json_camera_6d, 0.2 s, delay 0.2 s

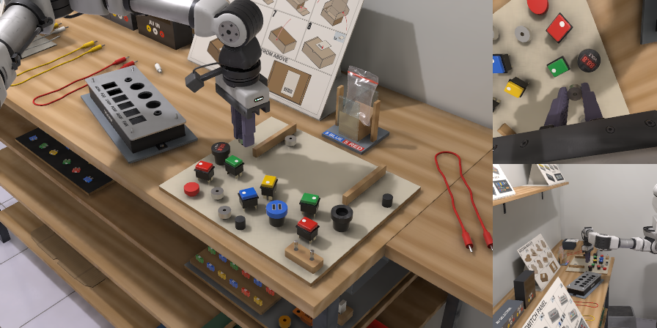R -5 -53 1177, 4 80 60, -52 -50 69, 21. Base. Camera 736, -4 -80 -60
{"arm": {"position": [-0.005, -0.053, 1.177], "rotation": [-0.851, 0.342, -0.398, -0.524, -0.500, 0.690], "gripper": 0.021}, "base": [0.000, 0.000, 0.000]}

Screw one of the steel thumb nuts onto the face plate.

{"arm": {"position": [-0.089, -0.111, 1.216], "rotation": [-0.334, 0.574, -0.747, -0.942, -0.180, 0.283], "gripper": 0.000}, "base": [0.000, 0.000, 0.000]}
